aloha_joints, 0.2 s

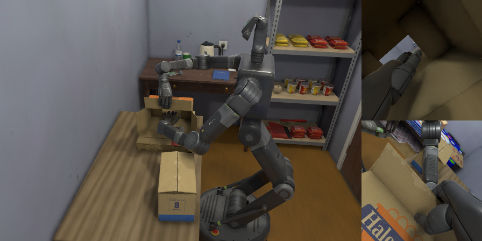R joints 77 23 -77 79 109 -77 -64, 450 -8 237, 0 0 -100, -43 90 0, 0, tips 16 40 123, 20 53 125, 3 48 125, -12 46 121, -27 49 109. L joints 37 18 -59 70 108 -42 -80, 441 -76 55, 5 -52 -85, -8 85 -52, 28, tips 55 -104 74, 27 -143 97, 4 -150 106, -17 -145 98, -40 -123 85. Torso joints 342. Base. Camera 17 1464 1042, 20 -84 -51, -97 -25 3
[0.649, 0.306, -1.028, 1.224, 1.891, -0.734, -1.405, 0.29, 0.055, -0.104, 0.074, 0.027, -0.143, 0.097, 0.004, -0.150, 0.106, -0.017, -0.145, 0.098, -0.040, -0.123, 0.085, 1.340, 0.393, -1.345, 1.377, 1.896, -1.342, -1.113, 0.00, 0.016, 0.040, 0.123, 0.020, 0.053, 0.125, 0.003, 0.048, 0.125, -0.012, 0.046, 0.121, -0.027, 0.049, 0.109, 0.342, 0.000, 0.000, 0.000]

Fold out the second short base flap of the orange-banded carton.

[0.639, 0.264, -0.967, 1.177, 1.947, -0.894, -1.510, 0.29, 0.056, -0.104, 0.074, 0.027, -0.143, 0.097, 0.004, -0.153, 0.102, -0.018, -0.145, 0.098, -0.040, -0.123, 0.085, 1.327, 0.394, -1.351, 1.371, 1.891, -1.337, -1.122, 0.00, 0.019, 0.076, 0.101, 0.019, 0.029, 0.113, 0.006, 0.034, 0.116, -0.011, 0.042, 0.119, -0.027, 0.049, 0.109, 0.342, 0.000, 0.000, 0.000]
